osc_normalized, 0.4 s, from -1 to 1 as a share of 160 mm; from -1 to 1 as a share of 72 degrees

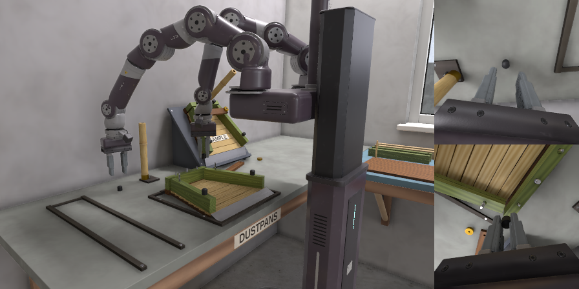R 331 97 115, -1 -1 -100, 71 71 -1, 16. L 505 361 75, 0 0 -100, 25 97 0, 36. Base. Camera -456 922 388, 64 -74 -20, -75 -66 0

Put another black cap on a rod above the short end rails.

[0.048, 0.136, 0.005, 0.000, 0.000, 0.000, 0.99, 0.000, 0.000, 0.000, 0.000, 0.000, 0.000, 0.23, 0.000, 0.000, 0.000]
